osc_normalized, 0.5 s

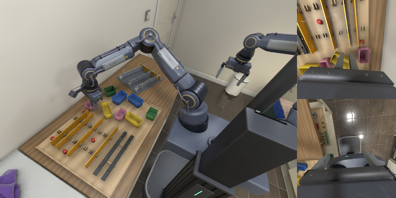R 304 52 284, 0 0 -100, 0 -100 0, 110. L -142 650 110, 0 0 -100, 27 96 0, 16. Base. Camera -503 248 695, 68 21 -70, 43 -89 15

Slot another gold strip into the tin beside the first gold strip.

[-0.003, 0.001, 0.001, 0.000, 0.000, 0.000, -1.00, -0.512, 0.093, -0.005, -0.003, 0.002, 0.348, 0.71, 0.000, 0.000, 0.000]
